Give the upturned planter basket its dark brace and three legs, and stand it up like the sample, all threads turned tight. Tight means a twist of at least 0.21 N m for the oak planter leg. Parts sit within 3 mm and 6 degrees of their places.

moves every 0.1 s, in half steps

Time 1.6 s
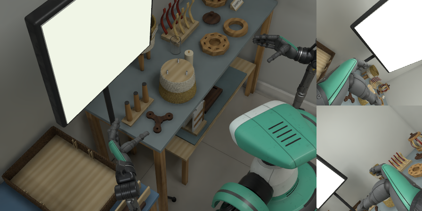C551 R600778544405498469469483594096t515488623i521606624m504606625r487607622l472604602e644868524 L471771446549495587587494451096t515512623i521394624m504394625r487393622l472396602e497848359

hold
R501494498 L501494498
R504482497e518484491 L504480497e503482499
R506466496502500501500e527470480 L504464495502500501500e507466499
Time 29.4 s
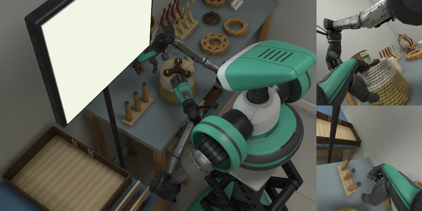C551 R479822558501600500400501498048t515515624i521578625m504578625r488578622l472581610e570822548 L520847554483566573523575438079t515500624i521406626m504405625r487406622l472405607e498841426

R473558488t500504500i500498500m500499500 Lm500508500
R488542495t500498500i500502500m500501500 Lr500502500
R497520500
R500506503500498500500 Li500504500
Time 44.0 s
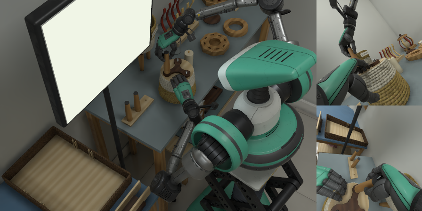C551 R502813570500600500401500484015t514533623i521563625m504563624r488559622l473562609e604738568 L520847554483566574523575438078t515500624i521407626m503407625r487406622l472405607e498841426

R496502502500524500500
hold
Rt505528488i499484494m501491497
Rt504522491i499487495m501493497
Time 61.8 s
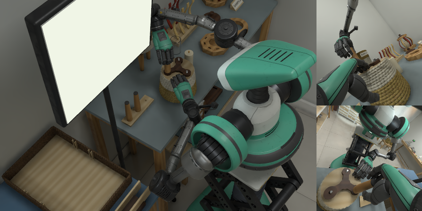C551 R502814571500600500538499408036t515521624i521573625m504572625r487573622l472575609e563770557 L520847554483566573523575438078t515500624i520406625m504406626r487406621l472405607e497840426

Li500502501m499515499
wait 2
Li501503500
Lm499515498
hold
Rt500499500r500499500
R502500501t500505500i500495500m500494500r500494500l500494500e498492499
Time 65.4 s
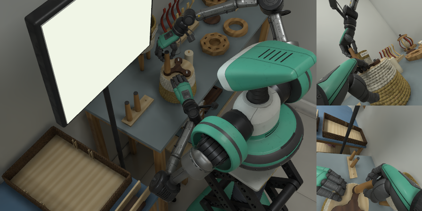C551 R502813570500600500404500472021t514527624i521565625m504563625r487558622l472560610e605744572 L520847554483565574523575439078t515500624i521407625m504407625r487406621l472405607e497841426

R500502506500398500500t500492500i500508500m500509500r500512500l501509500
R500500506499392502500t501492500r500510500l501511500 Li500501500
R499500502497392500500t501495500i500504500r500510500l501509500
R497500500498392499500t501499500l500507500 Lm500512500
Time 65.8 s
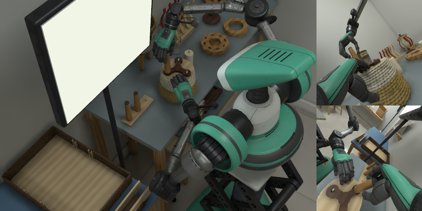C551 R503814571500600500452500412037t515520624i521572625m504572625r487570622l473571610e592760575 L520847554483566574523575438078t515500624i521406625m504407625r487406621l472405607e497841426

R497500500500390500500t500501500
R499500502500392500500
R498500499501412498500r500501500
R498500496501442498500e426514435
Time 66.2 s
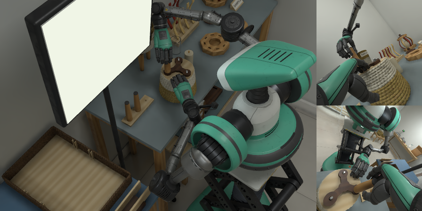C551 R503814572499600499519499402036t515521624i521572625m504572625r487573622l473575610e568768563 L520847554483566573523575438078t515500624i521406625m504406625r487406621l472405607e497841426

R500500497503470497500
R500496500503488500500
Li500502500
R500498503501500498500
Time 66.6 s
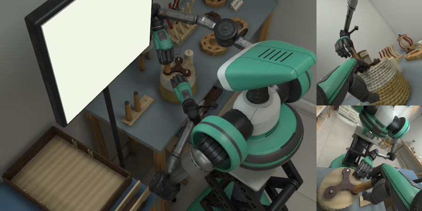C551 R503814571500600499538500408036t515521624i521572625m504572625r487573622l473575610e563769557 L520847554483566573523575438079t515500624i521406625m504406625r487406621l472405607e497840426

R500500500 Lm499514499
Li501502500
hold
hold
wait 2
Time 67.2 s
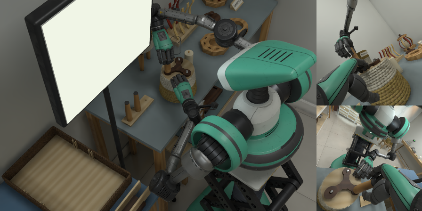C551 R503814571500600500538500408036t515521624i521572625m504572625r487573622l473575610e562769557 L520847554483566573523575438078t515500624i522407625m504406625r487406621l472405607e497840426

Li500502501
Li499502501
hold
Lm500515498
Lm500515499
hold
Li500502500
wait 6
Lm499515499
hold
hold
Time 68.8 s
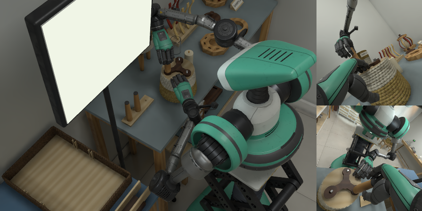C551 R503814571500600500538500408036t515521624i521572625m504572625r487573622l473575610e562769557 L520847554483566574523575438078t515500624i521407625m504406625r487406621l472405607e497840426

hold
hold
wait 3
R499500504t500501500i500499500m500499500r500498500
R500500506500502500500t500506500i500493500m500493500r500493500l500495500e498494496
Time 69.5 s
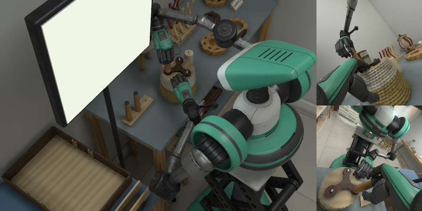C551 R503814572500600500538500408036t515521624i521572625m504572625r487573622l473575610e562769557 L520847554483566574523575438078t515500624i521407625m504406625r487406621l472405607e497840426

R502500504t500512500i500488500m500489500r500488500l500489500 Lm500515499
R500498503t500503500i500498500m500499500r500494500l500493500
R500500500500502500500t501515496i500493497m501496498r500495500l500493499
R498500499500504500500t503526490i499486495m501493497r500496500l500495499
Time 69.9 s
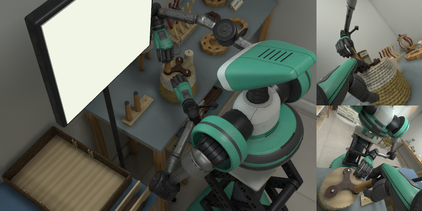C551 R503814572500600500536500407019t515530623i521564625m504564624r487563622l472564609e562768557 L520847554483566574523575438078t515500624i521407625m504407625r487406621l472405607e497840426

R500500500500516500500t504536484i499480493m501488496
R500500500500534500500m500491497
R500500500500560500500i499480493 Li499501500
R500500500500582500500t505532485r500499500l500499500
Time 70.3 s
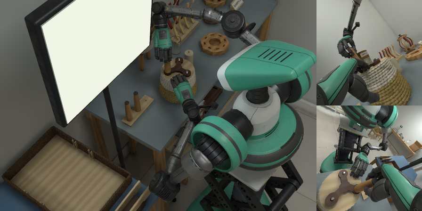C551 R503814572501600500512500401015t514533623i522564625m504563624r487560622l472562609e571764564 L520847554483565574523575438077t515500624i521407625m504407625r487406621l472405607e497840426

R500500500500592500500i498479492
R498500499499594502500t506531486i498479492e598448539
R498502499499594502500e598458530
R498502499500592500500t506529487i499480493e588470522 Li501500500
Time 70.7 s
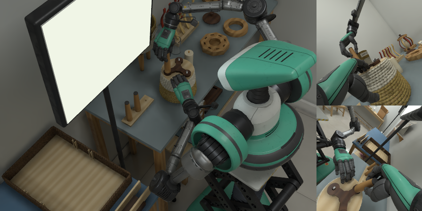C551 R503814572501600500438500421015t514533623i521564625m504563624r487559622l472561609e592754573 L520847554483565574523575438077t515500624i520407625m503407625r487406621l472405607e497840426

R497502500500592500500t505528488i499481493m501492497e579476515
R496502499500592500500t505527488e562466500 Lm501513499
R494502498500592500500t505527489
R493502499500586500500i499482494m500493498
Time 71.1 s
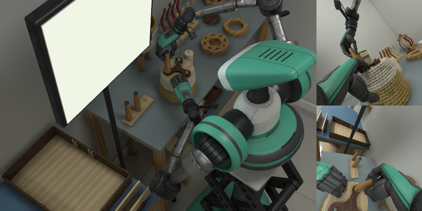C551 R503814571500600499402500478015t515532623i521564625m504562624r487559622l472561609e605745573 L520847554483565574523575438077t515500624i521407625m503407625r487406621l472405607e497840426

R494502500500554500500
R496502502500520500500
Rt504525490i499484495m501494498 Lm501513500
R497502503501500498500t504524491i499485495m501495498
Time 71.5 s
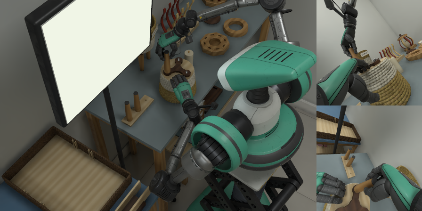C551 R502814571500600499400500494015t515532623i522563625m503562625r487559622l472561609e605737567 L520847554483565574523575438078t515500624i521407625m504407625r487406621l472405607e497840426

R497502503501500498500t504522492
R496502502t504521492i498486495 Lm501513500
Rt503516495i499490497m500497499
Rt501506498i500497499m500499499
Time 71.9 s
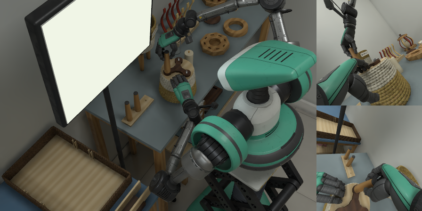C551 R502814571500600500400500494017t515530624i522564625m504562625r487559622l472561609e605737567 L520847554483566574524575438078t515500624i521407625m504407625r487406621l472405607e497840426

Rt499500500i501501500m500501500r500501500l500501500
Rt500499500i500502500m500502500r500502500l500502500
Rt500499500i500502500m500502500r500503500l500503500
Rt500499499i500503500m500503500r500503500l500503500
Rt500495499i500505500m500506500r500507500l500507500
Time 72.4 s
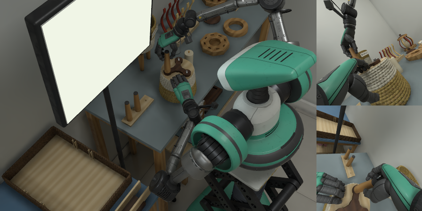C551 R502814571500600500400500494022t514528624i522566625m504564625r487562622l472564609e605737567 L520847554483566574523575438078t515500624i521406625m504406625r487406621l472405607e497840426

Rt501489500i500510500m500511500r500510500l500512501
Rt501486501i499510500m500512501r500514500l500513500
Rt500491501r500511500l500510500 Li499501500
Rt500497500l500506500 Lm500514499
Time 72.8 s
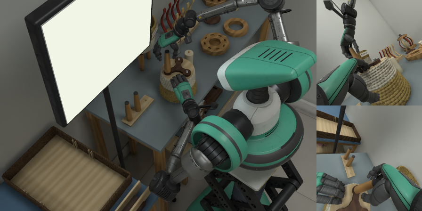C551 R502814571500600500400500494047t515515624i521577625m504577626r487577622l472579609e604737567 L520847554483566573523575438078t515500624i521406625m505406625r487406621l472405607e497840426

hold
Rt500501500
Lm499514499
R500498500
R500488500
R500476500
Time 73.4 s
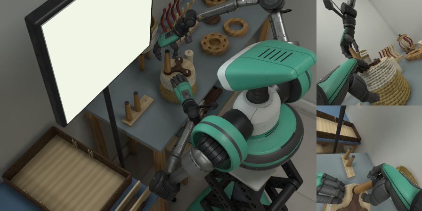C551 R502813572500600500400500494047t515516624i521578625m504578626r487578622l472581609e605737567 L520847554483566573523575438078t515500624i521406625m505406625r487406621l472405607e497840426

R498460499
R497446500 Li500502501m499515499
R498444499
R500450500499500502500
